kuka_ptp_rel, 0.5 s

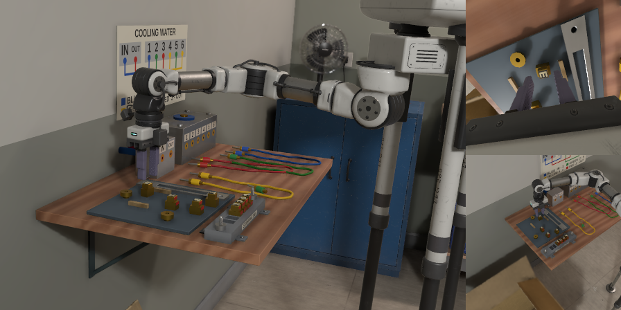R joints 48 94 -88 88 -86 91 -102, 804 -39 69, 0 0 -100, -62 -79 0, 36. Torso joints 656. Base. Camera 847 1292 470, -18 -95 -25, -98 17 6

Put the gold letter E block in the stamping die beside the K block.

PTP_REL {A1 -0.02, A2 -1.63, A3 -1.69, A4 0.35, A5 -1.58, A6 -1.74, A7 0.26}
